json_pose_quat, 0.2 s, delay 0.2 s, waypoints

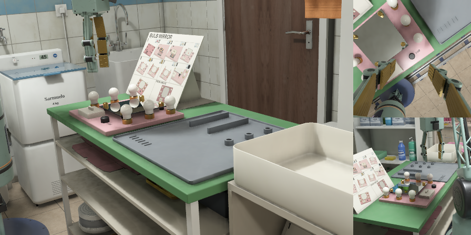R 379 -538 223, 0 -1 -100, -70 -71 1, 89. Base. Camera -161 -1902 430, 50 82 -27, 84 -53 -7
{"arm": {"position": [0.379, -0.538, 0.223], "rotation": [0.004, 0.925, -0.379, 0.002], "gripper": 0.089}, "base": [0.000, 0.000, 0.000]}

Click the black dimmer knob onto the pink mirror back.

{"arm": {"position": [0.378, -0.538, 0.226], "rotation": [0.000, 0.925, -0.380, 0.000]}}
